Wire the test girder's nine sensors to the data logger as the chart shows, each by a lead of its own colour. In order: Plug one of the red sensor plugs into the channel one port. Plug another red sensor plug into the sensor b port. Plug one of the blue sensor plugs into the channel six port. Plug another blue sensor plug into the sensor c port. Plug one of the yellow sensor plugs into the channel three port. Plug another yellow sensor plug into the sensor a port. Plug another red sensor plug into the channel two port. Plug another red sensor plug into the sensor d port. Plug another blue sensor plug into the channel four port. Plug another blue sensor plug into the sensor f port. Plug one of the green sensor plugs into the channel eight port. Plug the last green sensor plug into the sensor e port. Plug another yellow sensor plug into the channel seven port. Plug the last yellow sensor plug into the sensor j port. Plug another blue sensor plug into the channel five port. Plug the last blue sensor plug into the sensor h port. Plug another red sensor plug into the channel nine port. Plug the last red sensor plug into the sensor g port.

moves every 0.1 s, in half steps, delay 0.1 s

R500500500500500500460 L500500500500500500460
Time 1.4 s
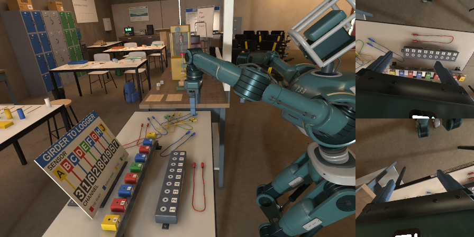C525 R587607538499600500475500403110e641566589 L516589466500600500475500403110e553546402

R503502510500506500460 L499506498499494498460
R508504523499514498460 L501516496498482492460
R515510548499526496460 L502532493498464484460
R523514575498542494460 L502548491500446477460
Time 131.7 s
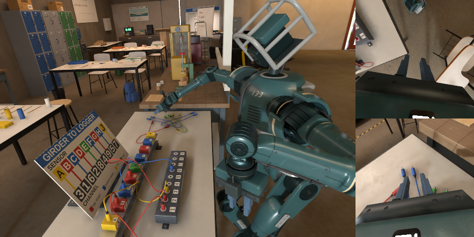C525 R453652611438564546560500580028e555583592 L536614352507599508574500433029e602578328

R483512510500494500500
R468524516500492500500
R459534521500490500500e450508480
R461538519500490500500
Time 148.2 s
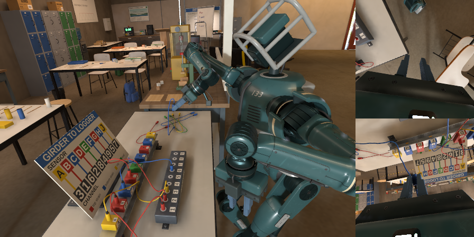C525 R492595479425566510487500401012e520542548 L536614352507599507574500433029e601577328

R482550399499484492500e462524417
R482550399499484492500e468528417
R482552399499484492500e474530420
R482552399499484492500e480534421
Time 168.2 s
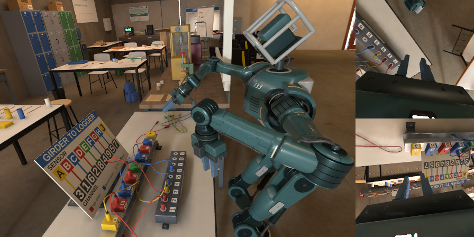C525 R477610519425565486519500402028e553569592 L522614390509599506555500416029e579578349

R509524567510458468500e543484534
R510526573514454466500
R510528575517452465500
R511528579521448465500
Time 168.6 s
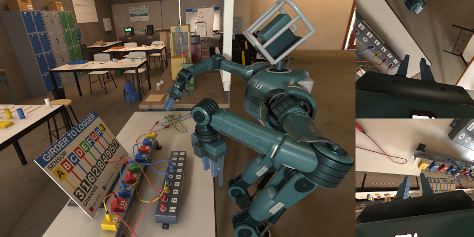C525 R478615534449581473548501412028e562567599 L522614390508599506555500416029e579578349

R512530585526444466500
R512530587528442468500
R510530587532440471500
R510532587537440475500e468494470
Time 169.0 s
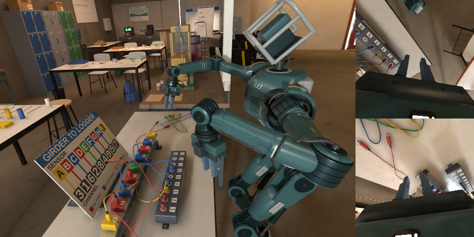C525 R480621553482595476580500440028e560569598 L522614390508599506555500416029e579578349

R508532590542442480500
R506528592544442486500
R508530592545442490500
R506530590546442494500
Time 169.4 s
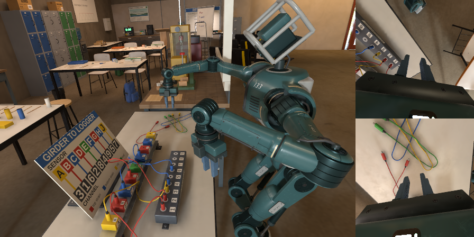C525 R482628572500600502598500480028e554569593 L522614390509599506555500416029e579578349

R506530590546442500500e514494512
R506528588545442504500
R506528588544442508500
R504536586540444513500
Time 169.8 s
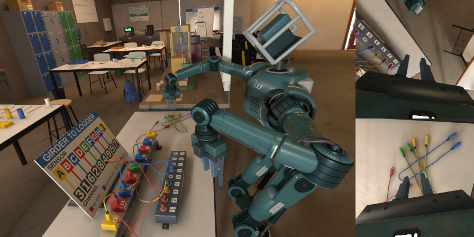C525 R483635592491593535597500524028e557569596 L522614390509599506555500416029e579578349

R503548582537448517500
R501558566530456516500
R499564540517474510500
R497556521507490505500
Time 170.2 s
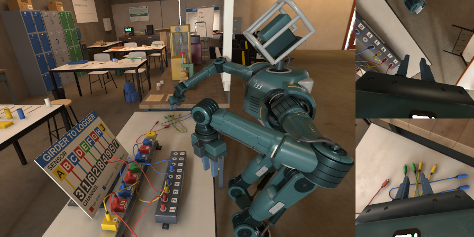C525 R484646608466580550582499557028e568573605 L522614390508599506555500416029e579578349

R497534508
R498512502
R500502500
hold
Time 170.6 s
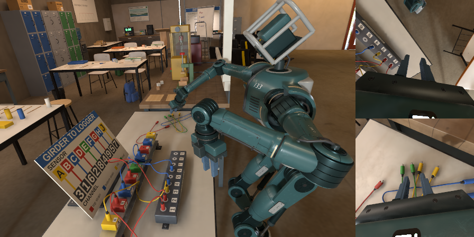C525 R483652610464579550581500558028e568577605 L522614390509599506555500416029e579578349

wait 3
R488504500500504500500
R472510504500508500500
R453518508500516500500
R439526510500520500500
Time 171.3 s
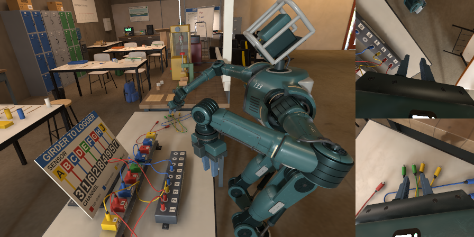C525 R480653610466579551583500556028e564578603 L522614390509599506555500416029e579578349

R445536510500516500500
R461542509502512500500
R479534509
R491524505
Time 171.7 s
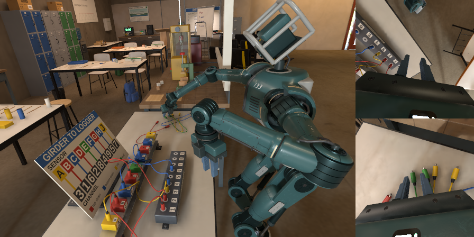C525 R470660612472579555589500546028e552586591 L522614390509599506555500416029e579578349

R499514504
R500506502
hold
hold
